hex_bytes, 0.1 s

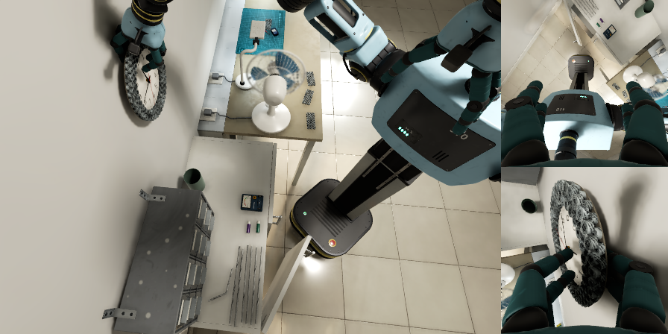R -279 438 501, -51 86 7, -86 -51 8, 32, tips 18 -23 131, 19 26 131, -19 26 131, -19 -22 131. L 280 306 268, 0 100 0, -64 0 77, 112, tips 19 66 131, 19 -66 131, -19 -66 131, -19 66 131. Camera 1856, -1 91 42, 100 1 0

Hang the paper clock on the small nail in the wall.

7FE82B7B57F5803801AC78008008008008008008007F3805800800800800800800800800800000800800800800800800800800800800800800
